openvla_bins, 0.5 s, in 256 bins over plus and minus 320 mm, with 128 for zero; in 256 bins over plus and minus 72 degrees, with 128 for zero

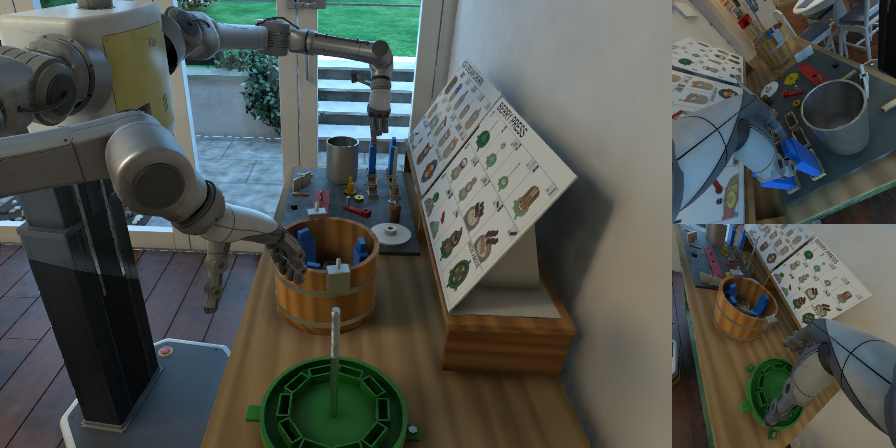R -119 83 670, -2 87 50, 79 -30 54, 104, tips 9 -10 133, 25 112 135, 6 113 135, -11 113 131. L 118 -269 1527, -2 87 49, 3 -49 87, 24, tips 14 -23 134, 17 -79 135, 7 -47 81, -11 -44 71. Base. Camera 1463, 2 -87 -50

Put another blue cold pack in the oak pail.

128 128 128 128 128 128 255 128 128 128 128 128 128 128 128 128 128 128 128 128 128 128 128 128 128 39 128 126 128 128 130 128 128 128 128 128 128 128 128 128 128
